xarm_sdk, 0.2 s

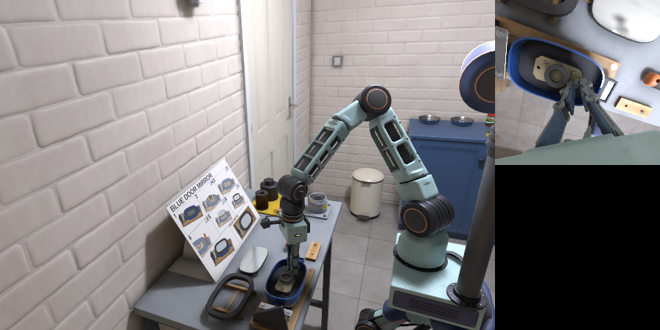R 386 149 868, 0 1 -100, 61 -79 -1, 13. Base. Camera 107 967 1601, 42 -82 -40, -90 -43 -6
arm.set_servo_cartesian([385.8, 149.1, 868.3, -179.6, 0.0, 37.5])
arm.set_gripper_position(78)
base.move(0.0, 0.0, 0.0)

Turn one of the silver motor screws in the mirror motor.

arm.set_servo_cartesian([389.4, 145.7, 868.4, -179.5, 0.0, 62.9])
base.move(0.0, -0.1, 0.0)
